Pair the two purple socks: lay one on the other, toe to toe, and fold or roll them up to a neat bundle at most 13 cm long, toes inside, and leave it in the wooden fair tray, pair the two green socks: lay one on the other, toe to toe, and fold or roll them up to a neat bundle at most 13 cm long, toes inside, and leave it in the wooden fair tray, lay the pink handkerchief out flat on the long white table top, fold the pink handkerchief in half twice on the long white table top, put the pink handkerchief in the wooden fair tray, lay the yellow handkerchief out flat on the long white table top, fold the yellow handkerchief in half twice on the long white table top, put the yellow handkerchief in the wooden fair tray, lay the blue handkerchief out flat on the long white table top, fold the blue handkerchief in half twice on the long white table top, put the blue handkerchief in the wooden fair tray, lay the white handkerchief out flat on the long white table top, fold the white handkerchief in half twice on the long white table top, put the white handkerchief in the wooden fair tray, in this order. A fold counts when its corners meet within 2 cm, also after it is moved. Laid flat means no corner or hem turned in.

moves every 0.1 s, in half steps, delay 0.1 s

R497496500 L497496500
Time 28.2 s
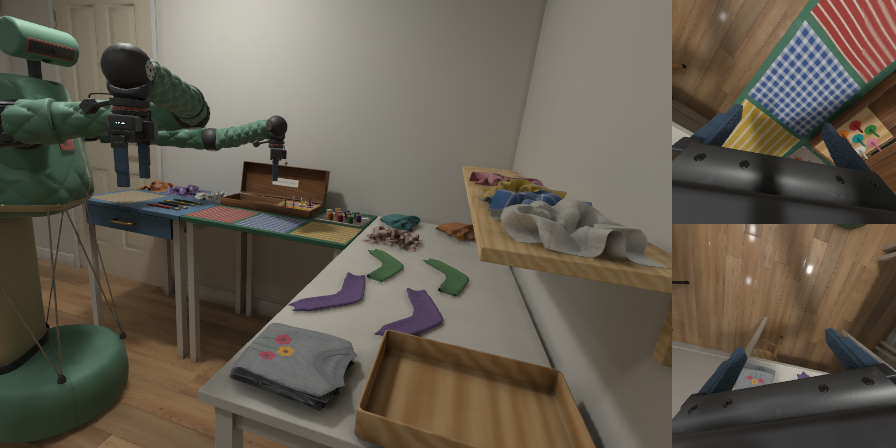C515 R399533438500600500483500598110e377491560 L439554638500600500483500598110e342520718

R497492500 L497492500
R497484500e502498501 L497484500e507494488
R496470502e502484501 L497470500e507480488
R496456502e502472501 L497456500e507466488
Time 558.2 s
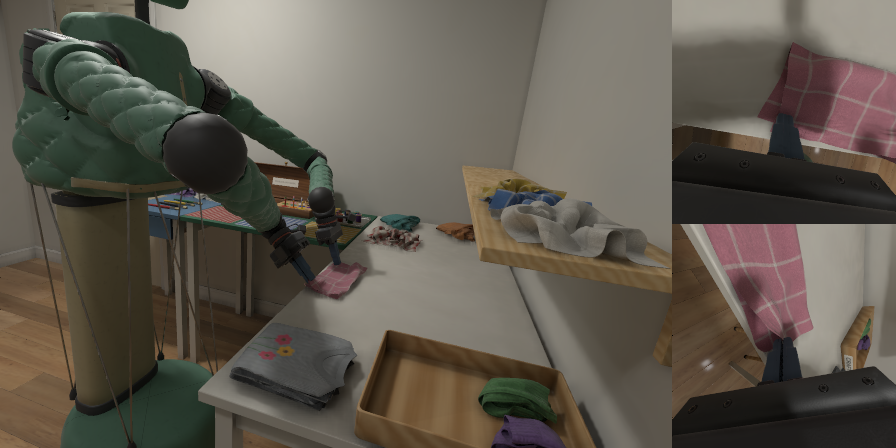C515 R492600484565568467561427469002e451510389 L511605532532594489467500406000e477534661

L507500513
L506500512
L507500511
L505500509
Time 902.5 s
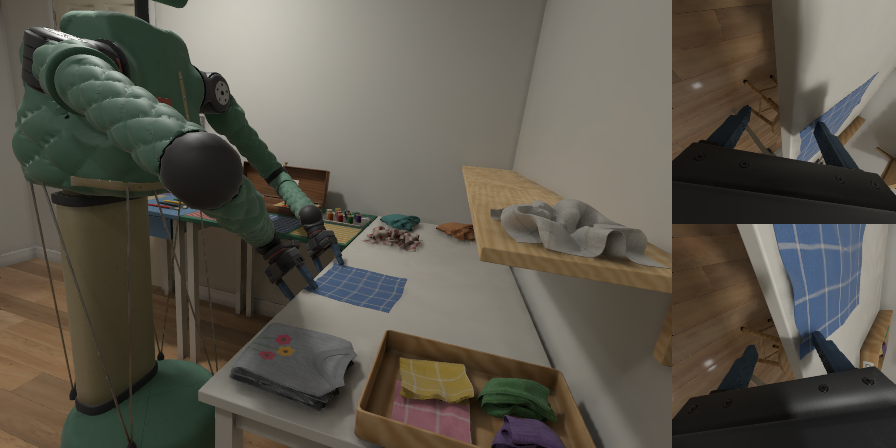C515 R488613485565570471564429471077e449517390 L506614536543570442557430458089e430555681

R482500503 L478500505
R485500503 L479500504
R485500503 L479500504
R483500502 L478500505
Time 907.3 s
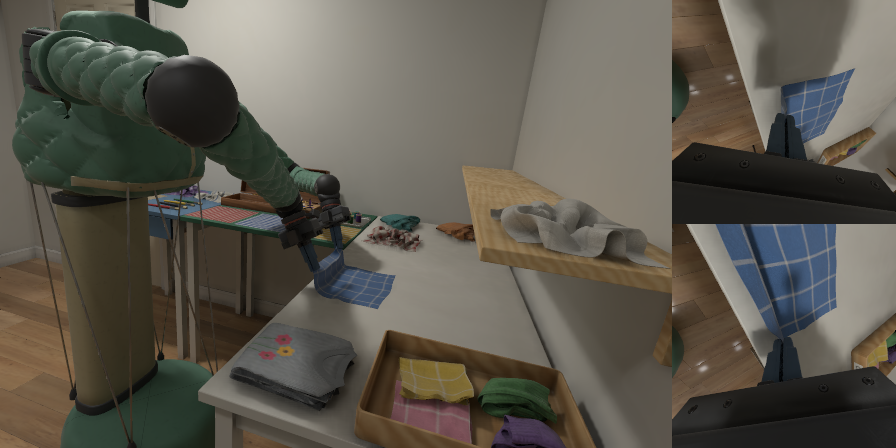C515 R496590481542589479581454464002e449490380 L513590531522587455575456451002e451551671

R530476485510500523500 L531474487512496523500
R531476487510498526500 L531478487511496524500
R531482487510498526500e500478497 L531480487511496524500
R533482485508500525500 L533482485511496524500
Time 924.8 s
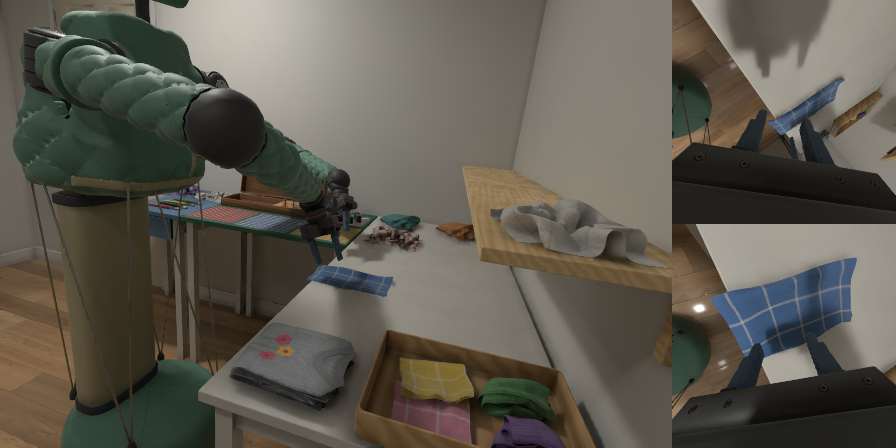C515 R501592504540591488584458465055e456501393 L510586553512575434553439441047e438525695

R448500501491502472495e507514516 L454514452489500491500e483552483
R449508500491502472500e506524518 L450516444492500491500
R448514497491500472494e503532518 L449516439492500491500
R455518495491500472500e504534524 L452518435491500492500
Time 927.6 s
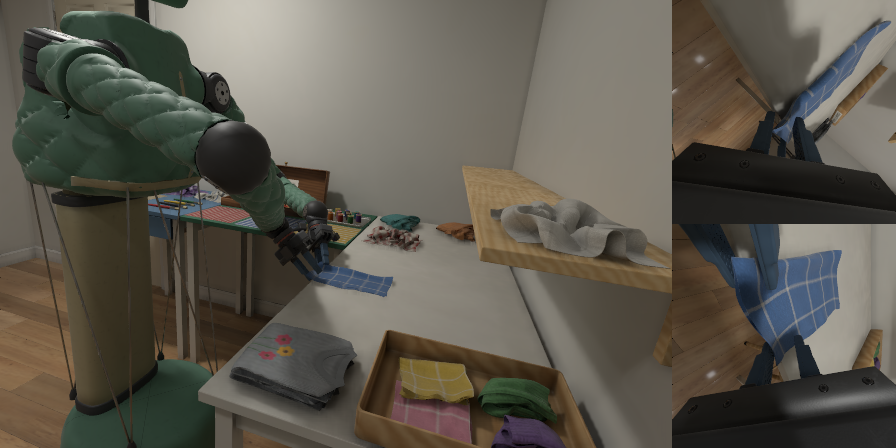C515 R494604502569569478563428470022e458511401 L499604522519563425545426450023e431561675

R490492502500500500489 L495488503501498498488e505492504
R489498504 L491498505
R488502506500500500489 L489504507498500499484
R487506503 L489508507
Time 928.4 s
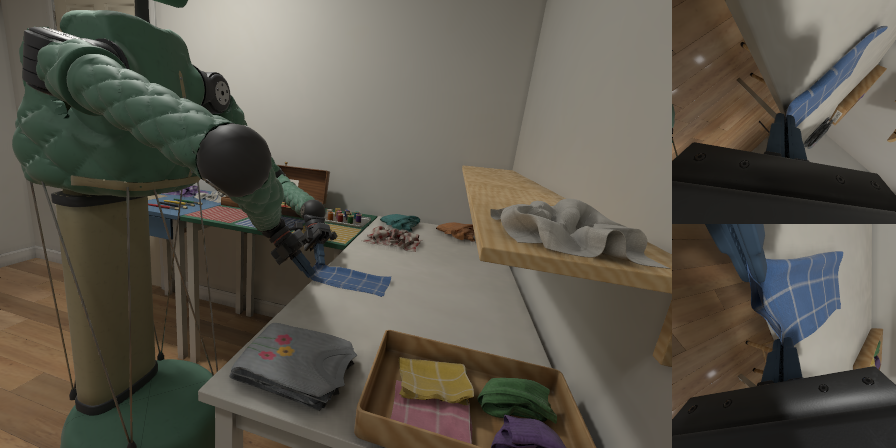C515 R491604503569569478563428471002e458513402 L497605524520563425545426450002e429559678

R498500499
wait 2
R498492499503500503500 L500488497503500503500
R501482498503498505500 L503480497506498505500
R507476495504498508500 L507474495508498506500
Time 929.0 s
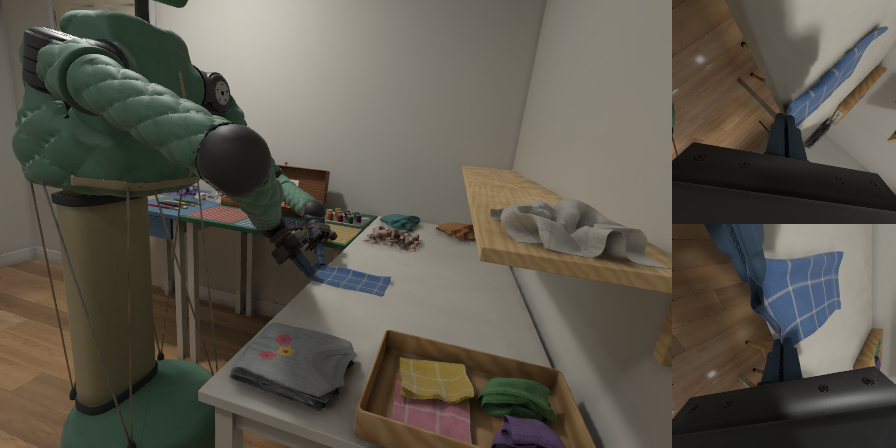C515 R491604503568570478564429470002e458512400 L497604524520564425546427449002e431559677

R509474495504500508500 L509474495508498506500
R512474494505500509500 L512472494508498506500
R513474493505500509500 L513470493508498506500
R518470491507500513500 L516468493510496513500
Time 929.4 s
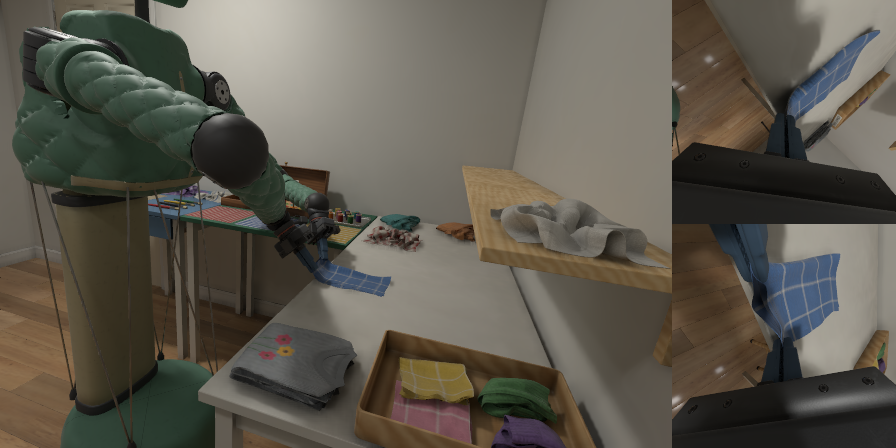C515 R494599502563575481569434468002e457507397 L500599523518569429550432446002e435559674

R519468489509498518500 L520466491513494518500
R526466487511498522500e491460472 L527464489515494520500
R528468487511500522500e493462477 L531466487515494520500
R533466488511500522500e494464479 L534466486516494521500
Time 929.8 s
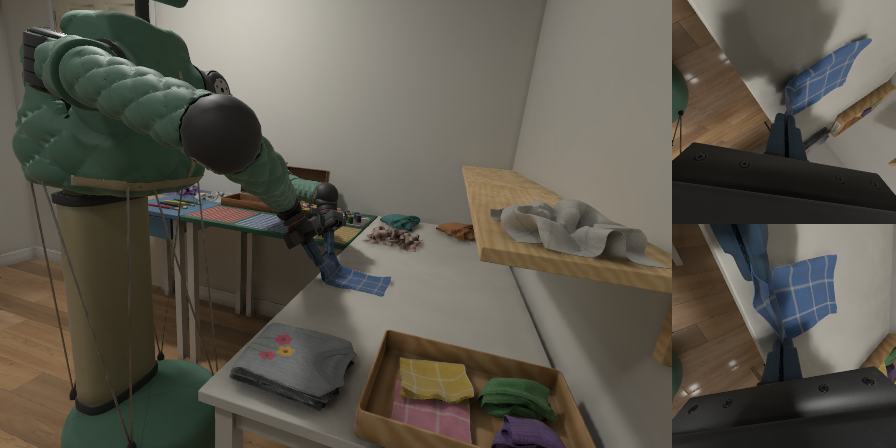C515 R499593500553584487577446465002e455499391 L505592521511576436560444443002e445560668

R531470487512500523500 L533468488516492521500
R530474488512500523500 L533474488515492523500
R528480487513500526500 L533478488514492524500
R528484487513500526500 L531482487514492524500
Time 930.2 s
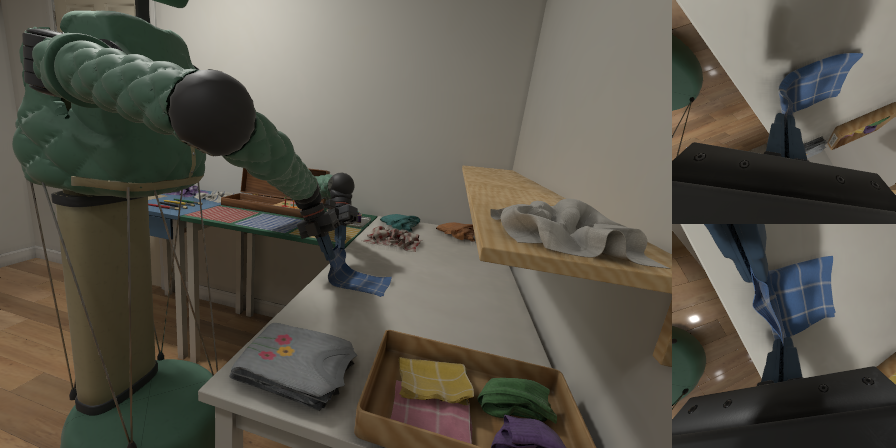C515 R506588498538592494584463461002e453494386 L513587519501584445571461441002e456560658

R531484487514500524500 L533484488514492524500
R533486485514500524500 L534484486516490525500
R530488485511498522500 L531488487514492524500
R519492489506498515500e503494503 L520490491509494515500
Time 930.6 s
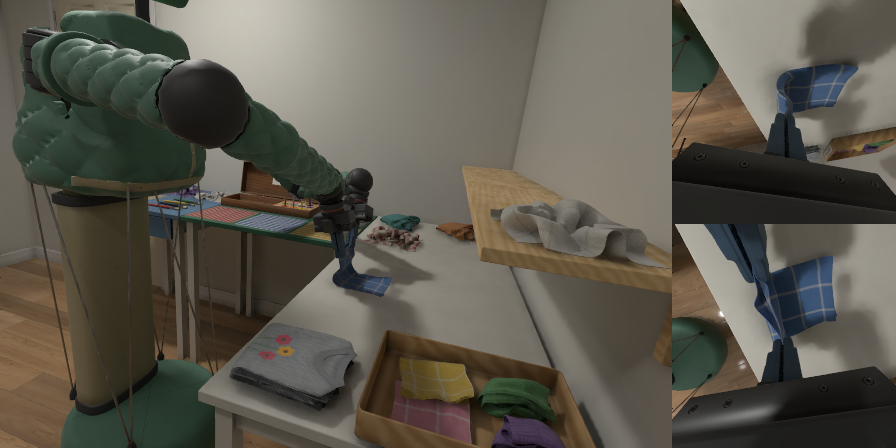C515 R513585495521598504589483458002e451492384 L520584516488588454580481443002e466560647

R505494497
hold
hold
hold
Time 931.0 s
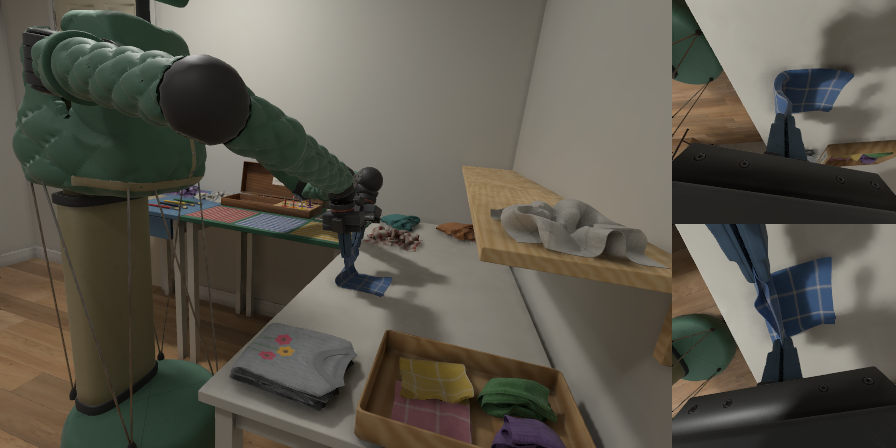C515 R515585495516598505590487459002e452491384 L522583515486588455582485444002e467560646

hold
R513502490504502508500 L515502491505498509500
R527504486509502518500 L531506487508494519500
R534508484511500522500 L539510483510494523500
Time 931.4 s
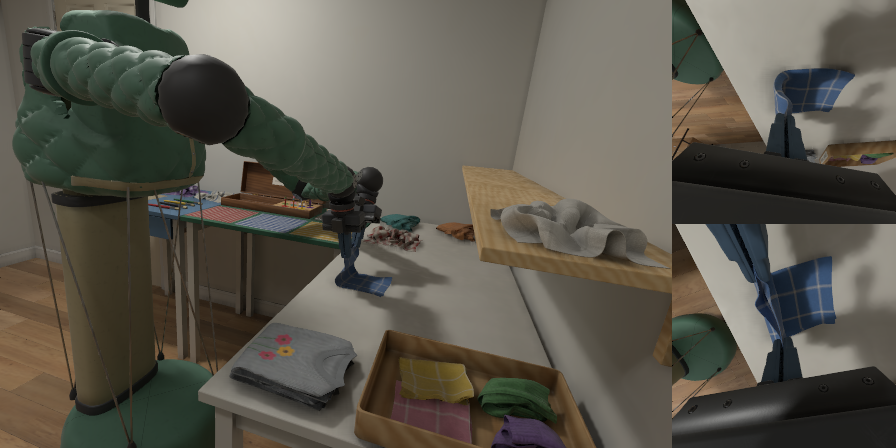C515 R516585494515599506590489459002e452491384 L523584515484588456582487444002e468560645

R531510484509500520500 L535512485510494523500
R527512486509500520500 L531514487510492523500
R526512487509500520500 L530514488510492523500
R526514487509500520500 L530516488510492523500
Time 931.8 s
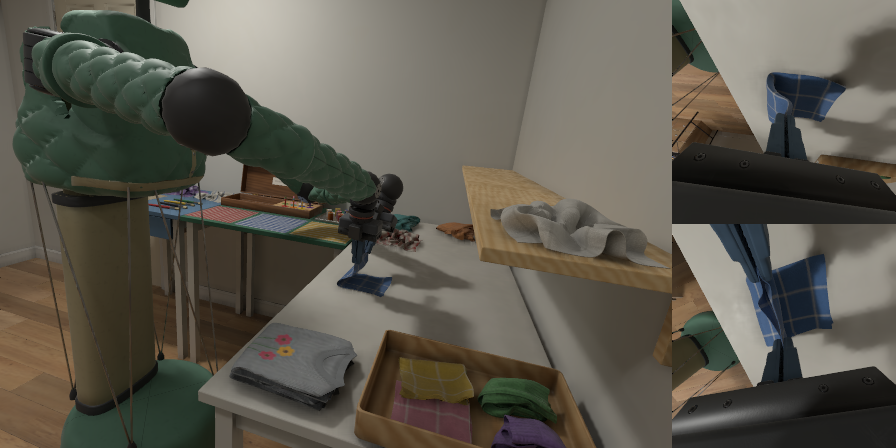C515 R523588491499599513591506458002e452495386 L531587511470587460585506448002e475561635

R526514487509500520500 L528516487511494522500
R524520486511500519500 L527520489509492520500
R524522486509500518500 L528522487509490518500
R520526488509502515500 L524526489507490516500
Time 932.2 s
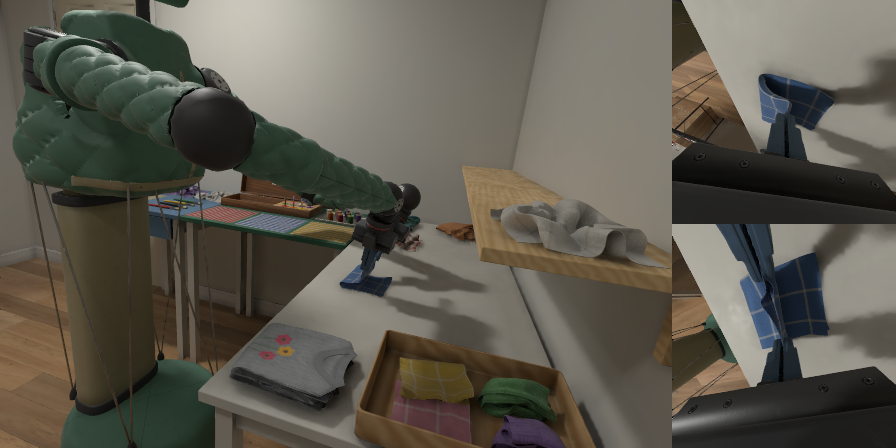C515 R529592488484597521588523459002e453501389 L538591509458583464586523454002e480561625

R519528489507502516500 L523528490507490516500
R519532489509500518500 L523532490507490516500
R516530490509500515500 L520530491506492515500
R509518492 L509518495505494509500
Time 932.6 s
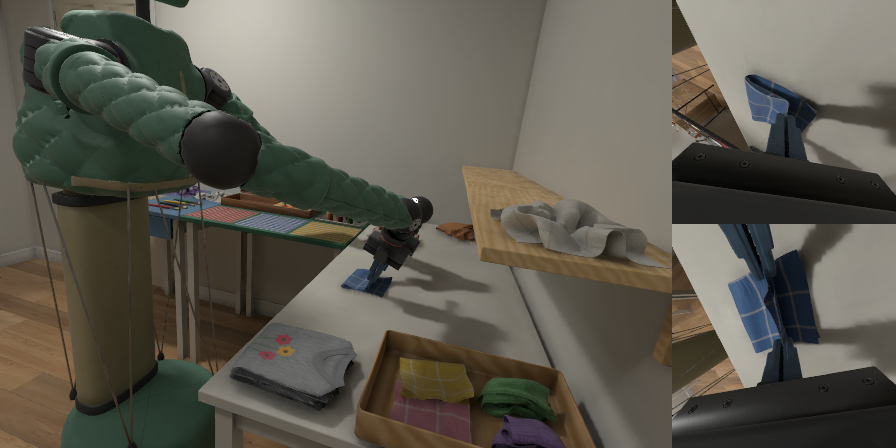C515 R534599486472592528584538461002e455510395 L544599506449578465585538462002e483562615

R501506496500500503500 L501504498
L497496500
R496496499500500500500
hold
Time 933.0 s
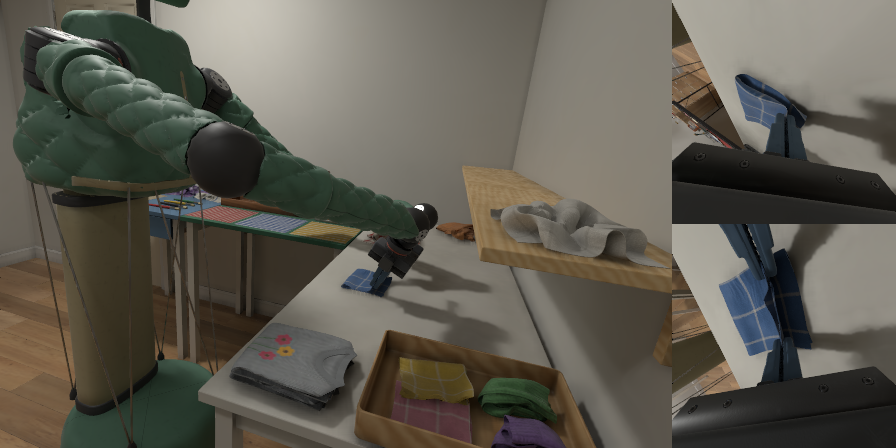C515 R535601486469591529583540461002e455511396 L545601506447577465584541465002e483562614

R498498499500500500510 L498498499500500500510
R503498497500500500509 L503496497500500500509
R507496495500500500520 L507496498501500498520
R508496496 L509494495
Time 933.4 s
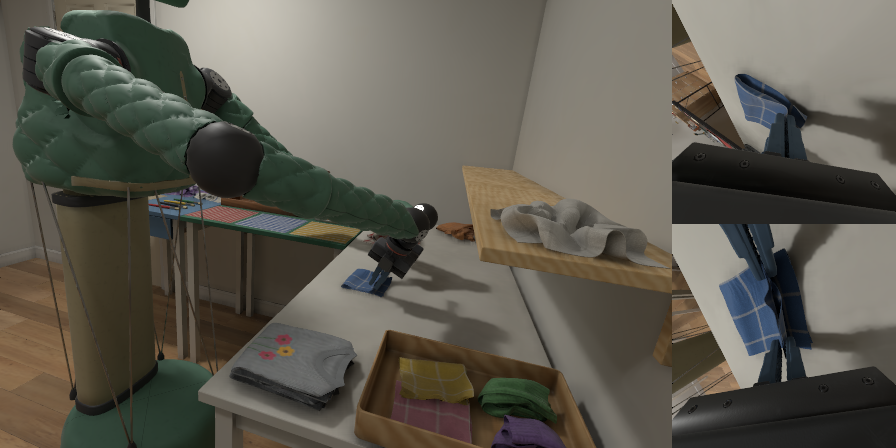C515 R536601485469591529583541461011e456512397 L546601506447577464584541465012e483561614

R510496498500498500513 L509494495501500498513
R513496497 L512494494
R515494494501500498503 L514494496500500500503
R516492493 L515492494
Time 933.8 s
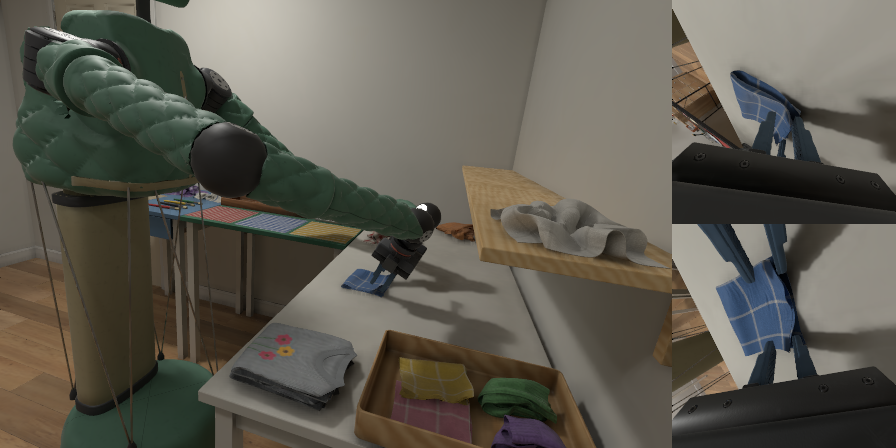C515 R539601485469590529583541462027e457512398 L548600505448578465584541465027e485560612

R513492493500500500503 L515490494500500500503
R512490494 L514486496
R509488495498500499506 L511486499
R505486497497492495500 L506486502499504494500
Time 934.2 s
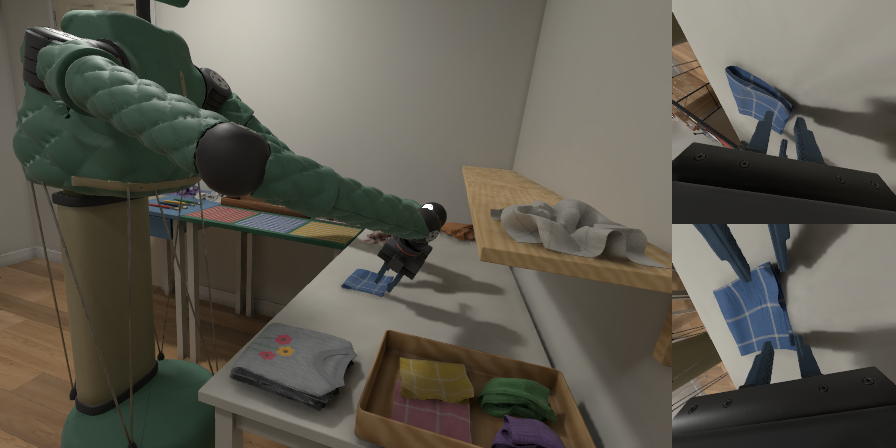C515 R542600483469590530583541462030e458511400 L552599504448578465584541465030e487559610

R500486497493482489506 L502484507499508489504
R497484497493476487500 L503480515498510483500
R494480498491474485506 L502476522498510483500
R493476499491472485500 L503472531498510483500
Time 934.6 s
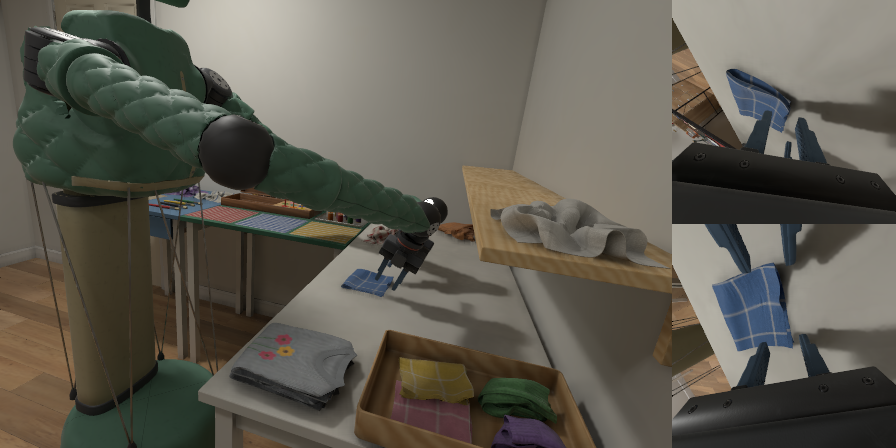C515 R543598483473594522590533472048e459507400 L553596506453582467585533460034e488556614

R492472501491474485506 L502470535497512485504
R489470501493474487500 L502466542497512485500
R486466502491474485506 L499464546498510483500
R482462506491474485500e511468506 L499462553498510483500
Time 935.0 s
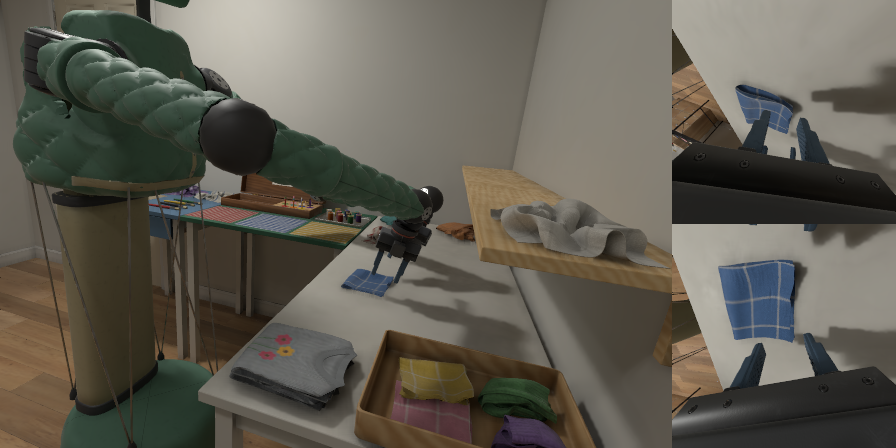C515 R541592483479597511597522488060e459500398 L554590514460586469585523452038e487553623

R478460508490474487500 L494460555498512483500e494486539
R482470506493482492500 L494470539499508489500
R490488502498492496500 L496486517500504497503
hold
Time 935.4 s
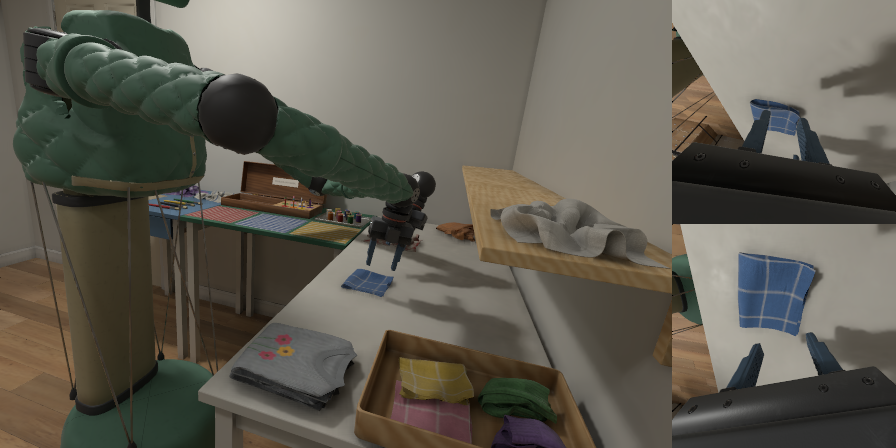C515 R538586485486599503599514502060e460494396 L553584524466589470583514447038e485550631

L500498497500500500500
L497498497
hold
hold
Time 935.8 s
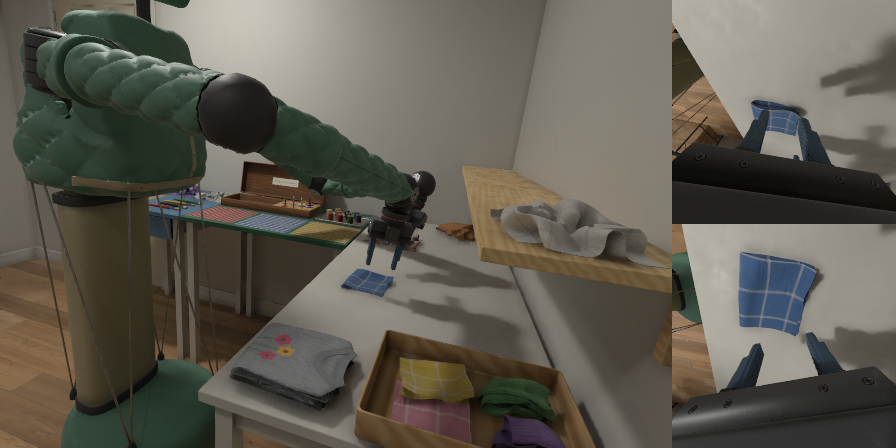C515 R538586485486599503599513502060e460494396 L554584524466589470583514446041e485550631

hold
hold
hold
hold
hold
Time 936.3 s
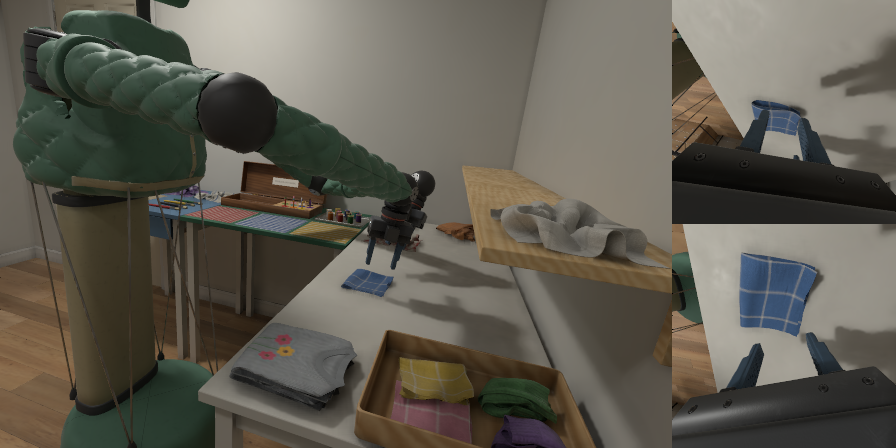C515 R538586485486599503599513502060e460494396 L554584524466589470583514446041e485550631

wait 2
R497496500500498500500 L497496503
R496496505498488499500 L497492516499502494500
R497498510500476497500 L496486533496504489500
R494500513501470496500 L496484543494504488500
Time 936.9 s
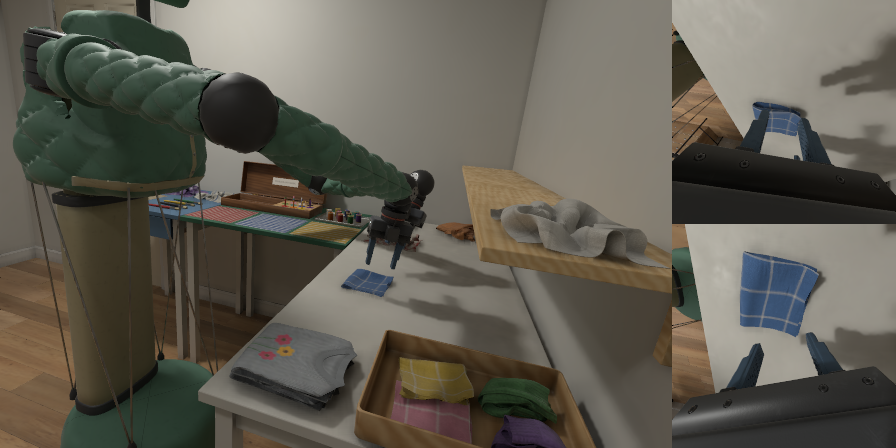C515 R538586486487599502599513511060e460494398 L554583527469590470583510445041e484549635

R494502513499470494497 L493484543494504488500
R496502512499470494500 L489488540496504489500
R496504512501468496500 L489488540496504489500
R495504509501470496500 L485488537494506488500
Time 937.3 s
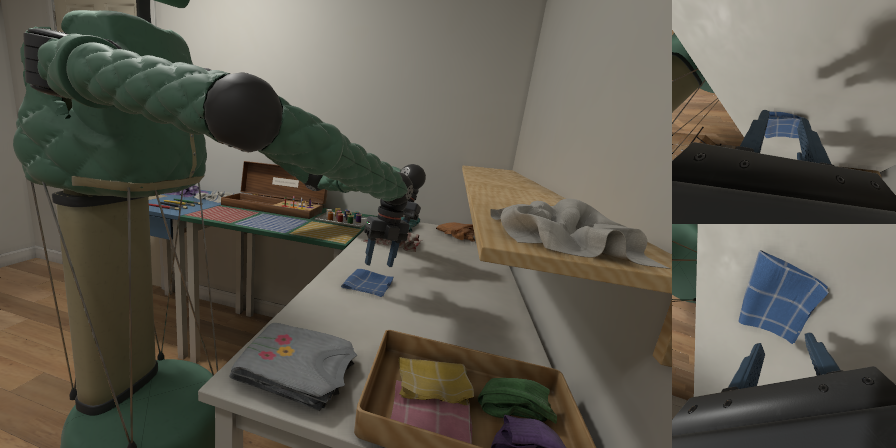C515 R537587489490599500595510530057e461493399 L552581535475591467582502443041e480548643

R495506509498470496500 L484490536494506488503
R497504510498470496500 L480494535494504488500
R497506510501468496500 L478492534494504488500
R497506510501470496500 L476494530497504487500
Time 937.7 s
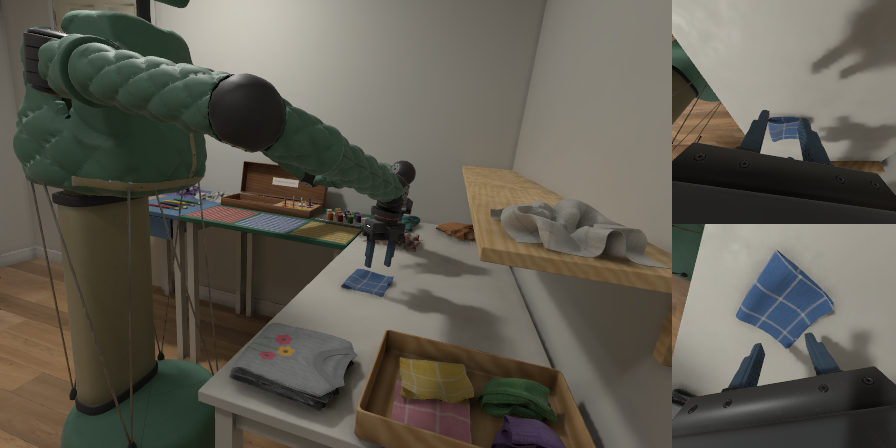C515 R537589491493600497586507550057e462493401 L549580543482592464580493440044e474546653

R495506509501470496497 L473496527497506487500
R497506510501470496497 L469498526493506487500
R497510507503472497500 L462498528490508487500
R495512509501472498500 L452500531490510487500
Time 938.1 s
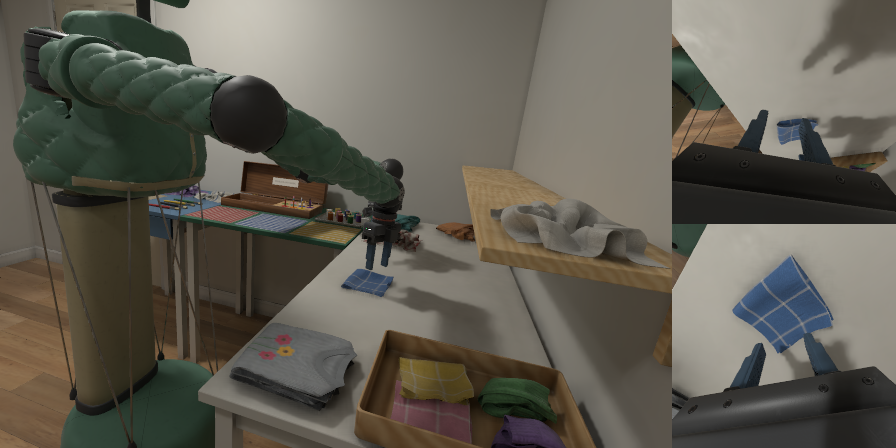C515 R537591494497600497572504570054e463494402 L543579550490591461575481437044e465543666

R497512507501472498500 L445502530490510487500
R497514507503470497500 L442504530489508486500
R497516507503472497500e506510515 L443504529487508487500
R497518507503472500500e506514518 L447502527490508487500
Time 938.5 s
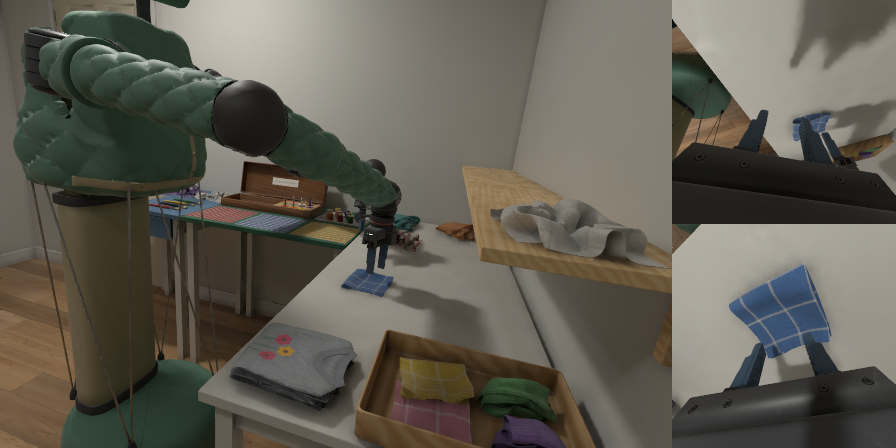C515 R537594495499600498557502582054e463496402 L533581556496589455569470434044e456539676

R498516506503472500497 L454502522490510487500e456484539
R497518503503472497500 L465502515490510487500
R499516502503474497500 L475502508489508488500
R497516500501482498500 L487498503493504492500
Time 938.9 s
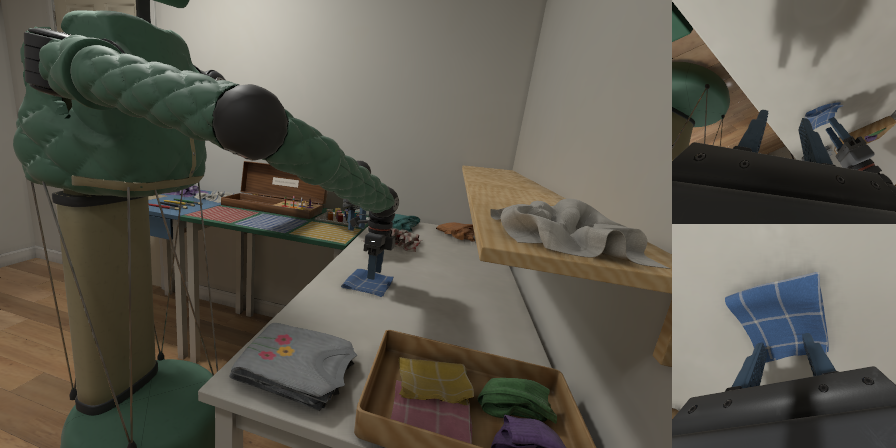C515 R536599496500600500540500592051e463497403 L525582560501586448561459433044e446533687

R497518500
R498520499500498500500 L498496499
R498518499500498500500
R497510500
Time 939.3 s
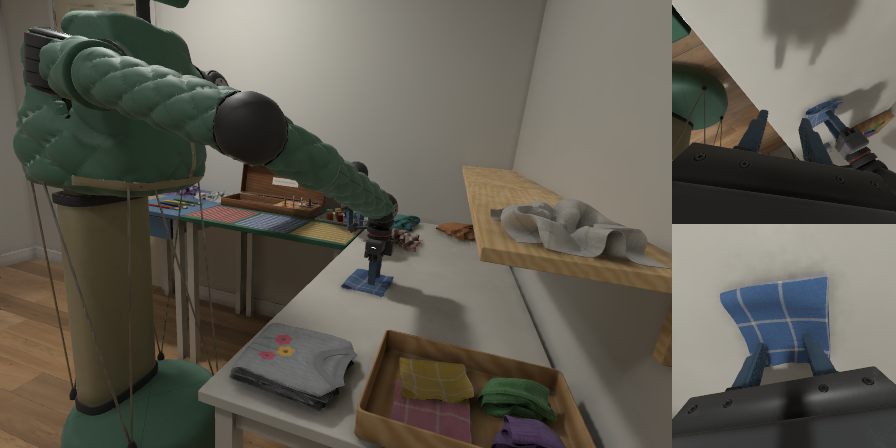C515 R537604497500600500534500594051e463500405 L524582560502585447560456433044e444532689

hold
hold
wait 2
R498498499
R498500499
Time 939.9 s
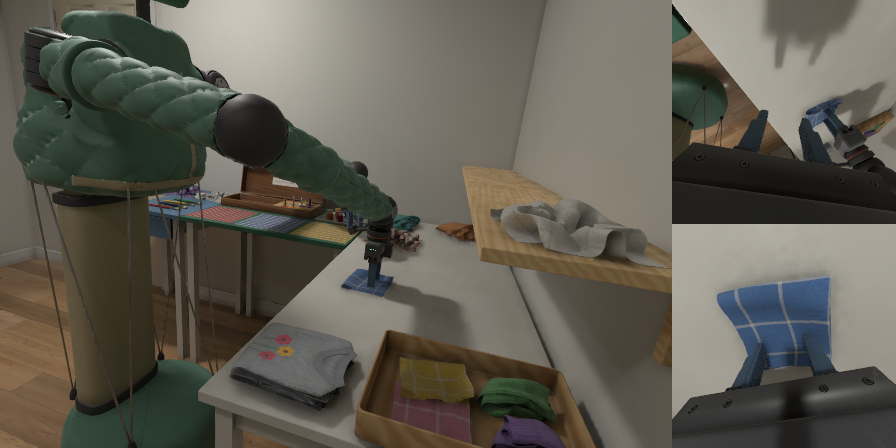C515 R536604497500600500533500594051e463501405 L524582560502585447560456433044e444532689

R497502497
R497502497
R498502499
R497502500
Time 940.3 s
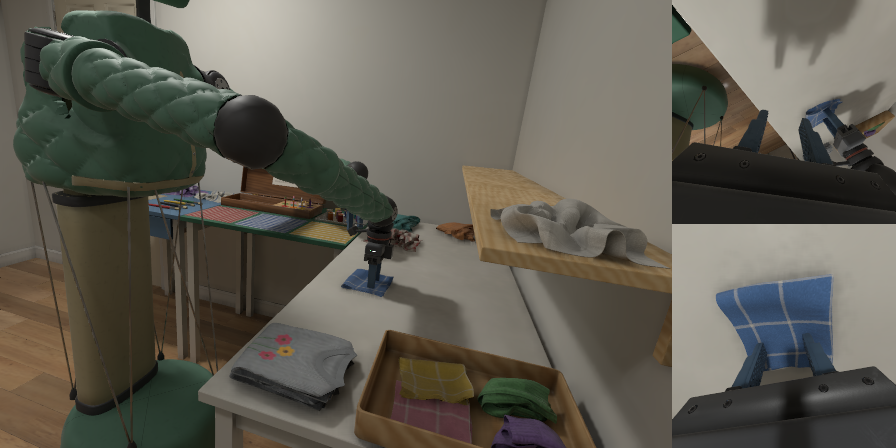C515 R536605496500600500533500594051e463501405 L524582560502585447560456433044e444532689

R497502500
R498502499
hold
hold
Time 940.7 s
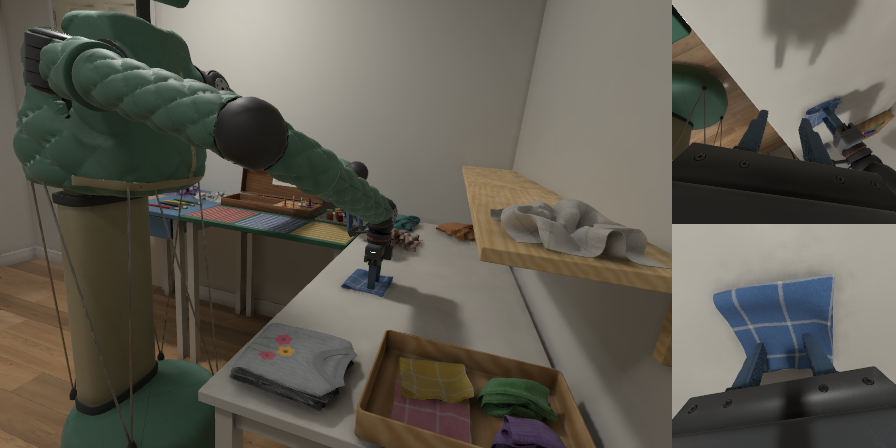C515 R537606497500600500533500594051e463502405 L524582560502585447560456433044e444532689

hold
R494500498500506500500
R493500497500516500500
R488500496501524498500
R487502494501526498500
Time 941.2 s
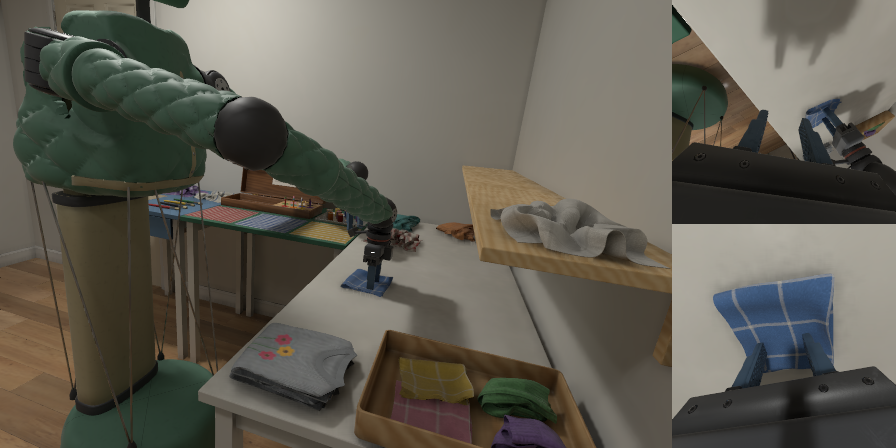C515 R536606496500600499540500592051e463502404 L524582560502585447560456433044e444532689

R485502496502526501500
R485502496502526501500
R485502496500528500500
R483502496500528500500
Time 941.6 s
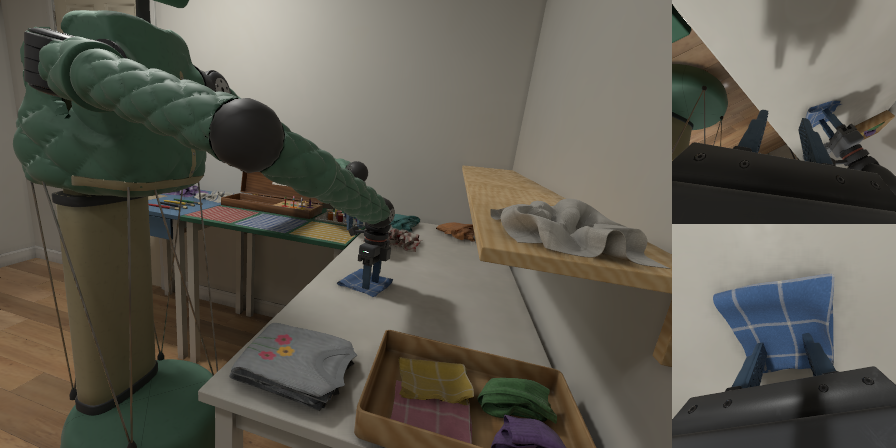C515 R534606496500600500554500584051e462503403 L524582560502585447560456433044e444532689

R483502496500528500500
R483502496501528498500
R481502498501528498500
R481502498502528501500
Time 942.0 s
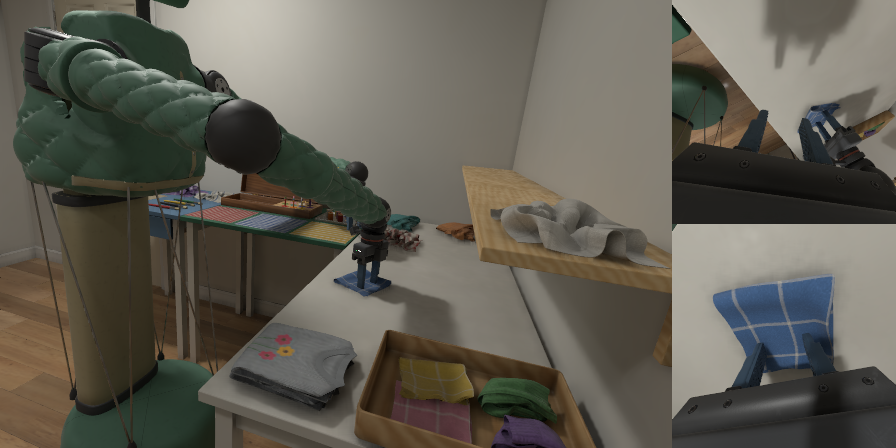C515 R531606495501600500572500570051e460503401 L524582560502585447560456433044e444532689

R480504499502528501500
R480504499500528500500
R480502499500528500500
R478502498501528498500
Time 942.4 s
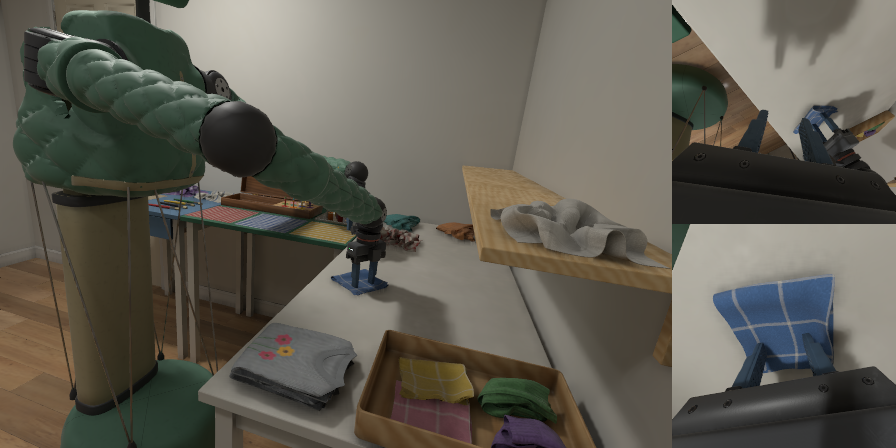C515 R528606495500600499584500554051e459504399 L524582560502585447560456433044e444532689

R477502500501528498500
R477502500500528500500
R477502500500528500500
R476502501501530498500
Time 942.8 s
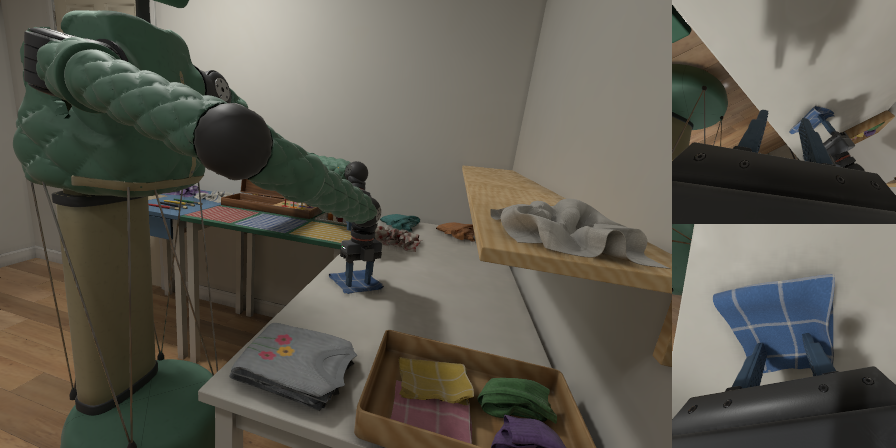C515 R524606495500600499593500537051e458506397 L524582560502585447560456433044e444532689

R476502501503530500500
R476502501502528501500
R476502501500528500500
R475502503500528500500
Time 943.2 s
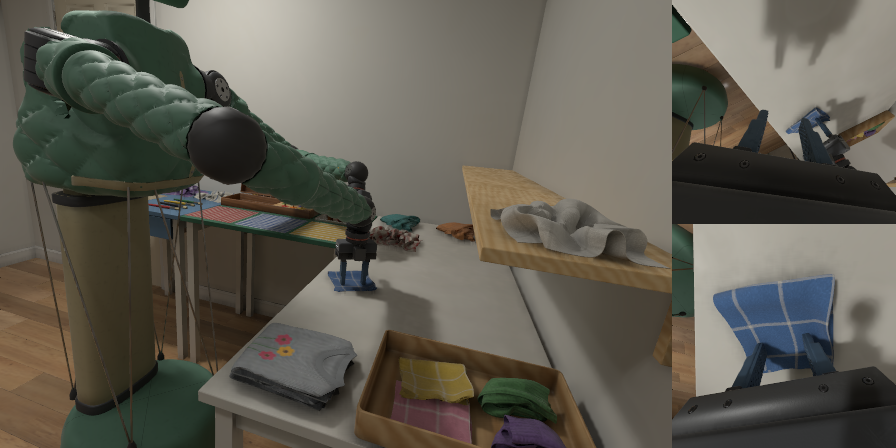C515 R520606496500600500599500517051e456507395 L524582560502585447560456433044e444532689

R476502501501526498500
R476502501501524498500
R475502503500524500500
R475502503500524500500
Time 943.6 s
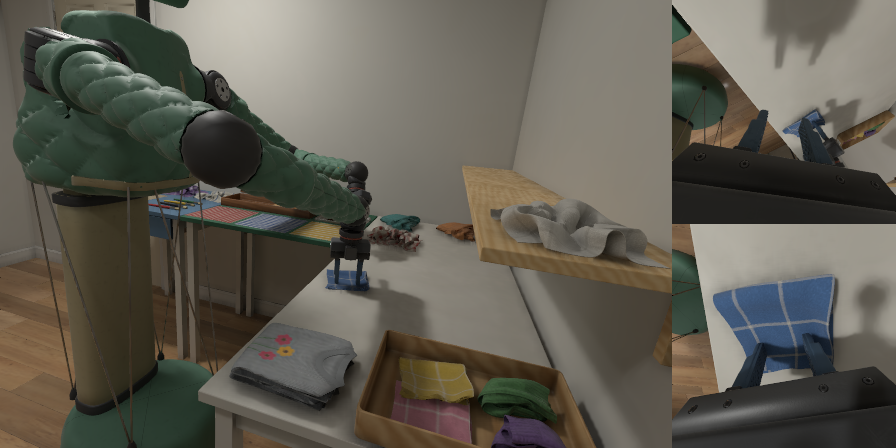C515 R516606496500600500600500499051e454509393 L524582560502585447560456433044e444532689

R475502503500524500500
R475502503500524500500
R475502503500524500500
R473502504501524498500
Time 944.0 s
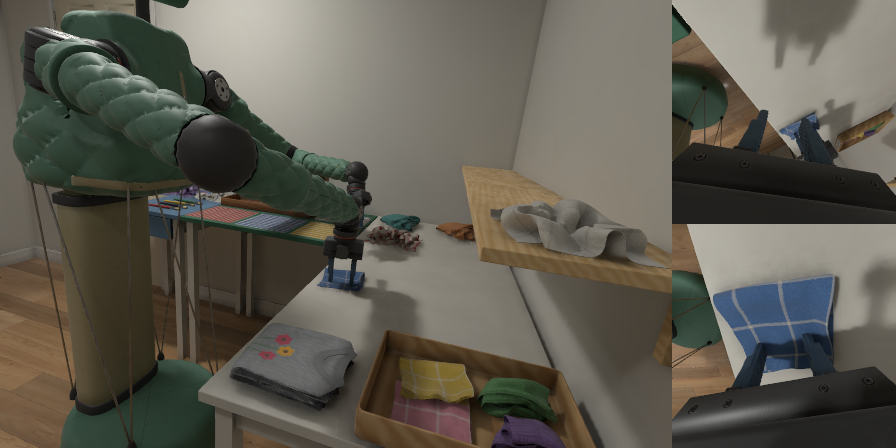C515 R512606497500600500598500482051e453511392 L524582560502585447560456433044e444532689

R472502503501518498500
R472502503500512500500
R471502505
R469502506500504500500
